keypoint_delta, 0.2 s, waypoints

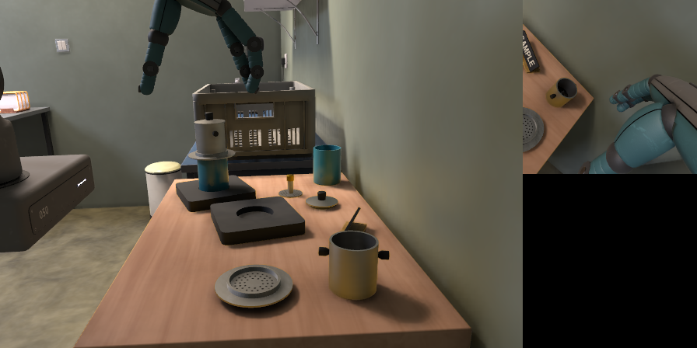R -60 20 399, 0 100 0, 100 0 6, 81, tips 13 -10 103, 18 89 104, 3 90 105. Base. Camera 282, -1 27 96, 100 3 0

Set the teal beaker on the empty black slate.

R499500499500500501500500501 B512505513
